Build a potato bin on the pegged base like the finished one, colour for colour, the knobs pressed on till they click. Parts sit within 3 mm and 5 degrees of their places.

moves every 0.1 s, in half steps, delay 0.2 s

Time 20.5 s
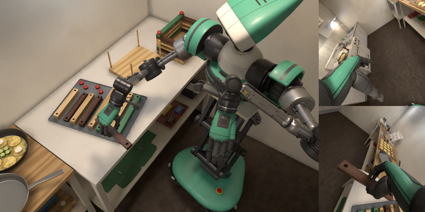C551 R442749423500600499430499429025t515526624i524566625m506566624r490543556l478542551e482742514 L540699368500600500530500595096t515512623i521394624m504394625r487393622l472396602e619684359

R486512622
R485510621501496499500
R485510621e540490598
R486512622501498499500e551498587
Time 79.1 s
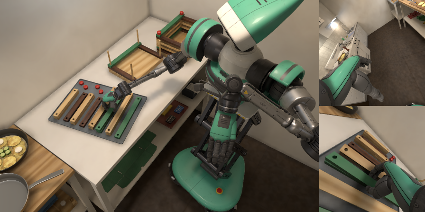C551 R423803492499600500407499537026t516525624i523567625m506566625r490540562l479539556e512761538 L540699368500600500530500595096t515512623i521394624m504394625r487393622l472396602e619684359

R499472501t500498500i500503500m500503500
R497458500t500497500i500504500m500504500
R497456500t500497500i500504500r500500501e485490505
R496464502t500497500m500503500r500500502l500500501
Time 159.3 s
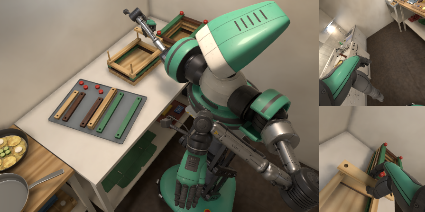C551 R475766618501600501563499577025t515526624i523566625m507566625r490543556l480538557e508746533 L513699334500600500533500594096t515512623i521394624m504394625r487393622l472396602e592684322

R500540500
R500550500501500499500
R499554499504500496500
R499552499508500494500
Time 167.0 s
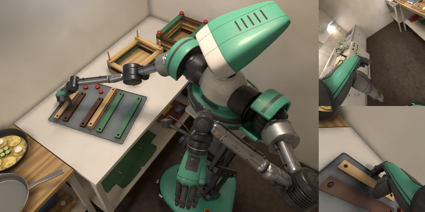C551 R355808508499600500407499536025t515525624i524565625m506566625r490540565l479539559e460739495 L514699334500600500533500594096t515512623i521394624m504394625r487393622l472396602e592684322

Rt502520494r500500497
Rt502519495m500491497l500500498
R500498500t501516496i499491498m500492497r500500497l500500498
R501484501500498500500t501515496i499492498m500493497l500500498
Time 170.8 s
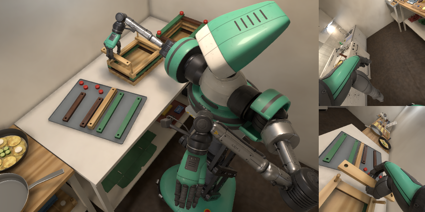C551 R429762559499600501437500422025t515526624i524566626m506566625r490543556l480538556e508739539 L513699334500600500533500594096t515512623i521394624m504394625r487393622l472396602e592684322

hold
R506498508
R512498516499500499500
R517504520497498497500
R517508520
R511510515
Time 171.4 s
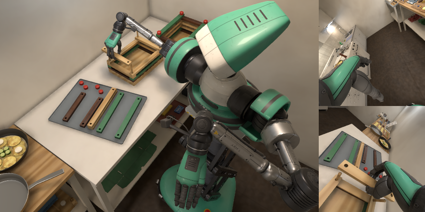C551 R430762561500600500437500422025t515526624i524566626m506566625r490543556l480538556e508738539 L513699334500600500533500594096t515512623i521394624m504394625r487393622l472396602e592684322

R506510505
R503508500
R501508499
R499506499
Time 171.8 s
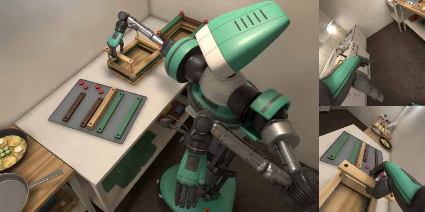C551 R433765564501600499438500422025t515526624i524566626m506566625r490543556l480538556e509738539 L513699334500600500533500594096t515512623i521394624m504394625r487393622l472396602e592684322

R496504499
R497502500
R500502503
R503502503
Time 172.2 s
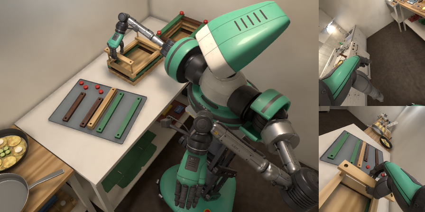C551 R432766564501600500438500422025t515526624i524566626m506566625r490543556l480538556e509739539 L513699334500600500533500594096t515512623i521394624m504394625r487393622l472396602e592684322

R503502503
R501502499
R500502497
hold
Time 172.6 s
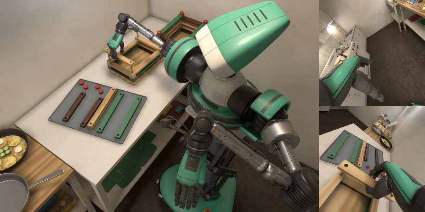C551 R433767564501600500438500422025t515526624i524566626m506566625r490543556l480538556e509739539 L513699334500600500533500594096t515512623i521394624m504394625r487393622l472396602e592684322

R500500500
hold
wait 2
R500510500
R500524500
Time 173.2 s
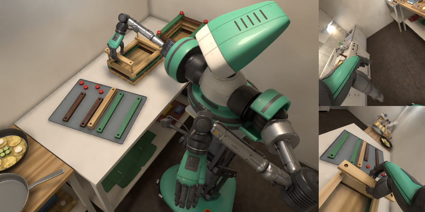C551 R433767564501600500438500422025t515526624i524566626m506566625r490543556l480538556e509739539 L513699334500600500533500594096t515512623i521394624m504394625r487393622l472396602e592684322

R500540500
R500548500
R500552500
R500550500
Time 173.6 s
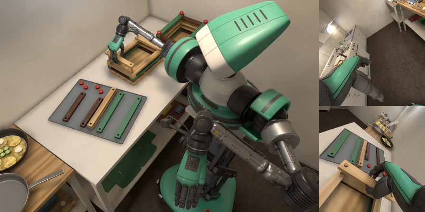C551 R433774564501600500438500422025t515526624i524566626m506566625r490543556l480538556e509741537 L513699334500600500533500594096t515512623i521394624m504394625r487393622l472396602e592684322

R500540500
R500526500500500500500
R501514499
hold
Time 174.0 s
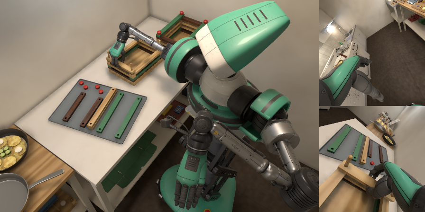C551 R433783564501600500438500422025t515526624i524566626m506566625r490543556l480538556e509743536 L513699334500600500533500594096t515512623i521394624m504394625r487393622l472396602e592684322

hold
hold
R500502500t501514496i499493498m500494498l500499501
R500500500t500505499i500498499m500498499
Rt500499500i500501500m500501500l500501500
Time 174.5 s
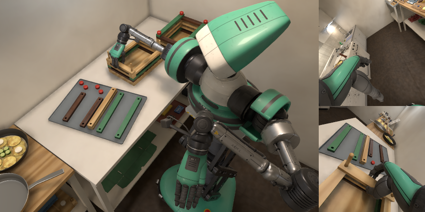C551 R433784564501600499438500422028t515524624i524567626m506567625r490543556l479537557e509743536 L514699334500600500533500594096t515512623i521394624m504394625r487393622l472396602e592684322

Rt500499500i500502500l500501499
Rt500498500i500502500m500502500
Rt500498500i500502500m500502500l501500500
Rt500495500i500507500m500507500r500499501l501500501
Rr500500503
Rt500498500r500499504l500500501
Rr500497505l500500501
R500488500r500498506
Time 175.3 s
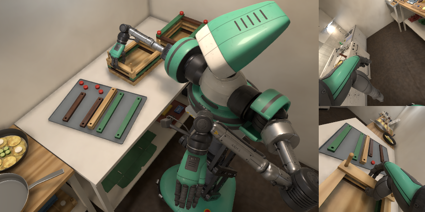C551 R433784564501600499438500422039t515519624i524574626m506573625r490543558l479538557e509743536 L513699334500600500533500594096t515512623i521394624m504394625r487393622l472396602e592684322

R500470497l500501501
R492464474r500500504
R479468440500498500500l500501501
R475484423500486500500
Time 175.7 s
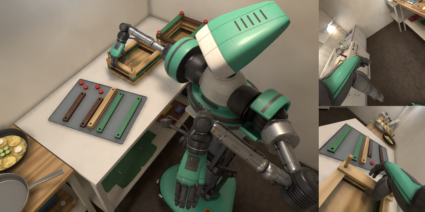C551 R433781564501600499438500422040t515520624i524575626m506574625r490540564l479538558e509743536 L513699334500600500533500594096t515512623i521394624m504394625r487393622l472396602e592684322

R476500425500468500500
R477510436500456500500l500500501
R479514446500452500500
R483514450499450501500e466482505
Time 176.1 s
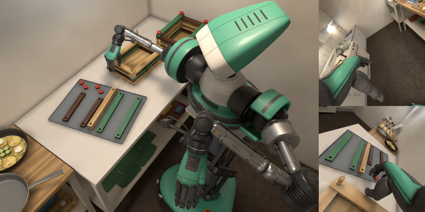C551 R427778548501600500451501413040t515520624i524575626m506574625r490540566l479539559e506744534 L514699333500600500533500594096t515512623i521394624m504394625r487393622l472396602e592684322

R485514451499450501500e470470513
R486514453500452500500e467470510
R483514453500452500500e460476502
R482514451499452501500e456474501
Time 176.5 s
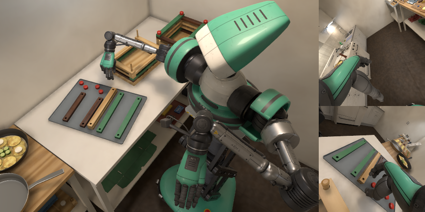C551 R423782537501600501486501401040t515520624i524575626m506574625r490540566l478539560e499739536 L513699334500600500533500594096t515512623i521394624m504394625r487393622l472396602e592684322

R482514451499452501500e456468501
R485514451500452500500e453470495
R485514451500452500500
R483514450499452501500
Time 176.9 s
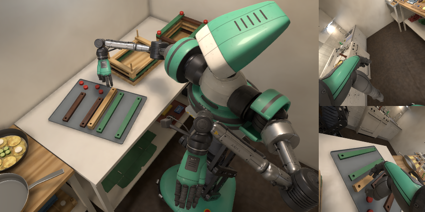C551 R420785526501600501523501403040t515520624i524575626m506574625r490540566l478539560e489733536 L513699334500600500533500594096t515512623i521394624m504394625r487393622l472396602e592684322

R483514450499450501500e448472483
R483514453499450501500e448464483
R483514453500452500500e448472474
R483514453500452500500
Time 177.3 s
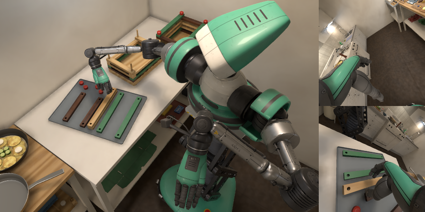C551 R416789515500600501557501418040t515520624i524575626m506574625r490540566l478539560e478727532 L513699334500600500533500594096t515512623i521394624m504394625r487393622l472396602e592684322

R485514454500452500500
R486514455499454501500
R486514455499458501500e467510456
R490510464500466500500e471504463
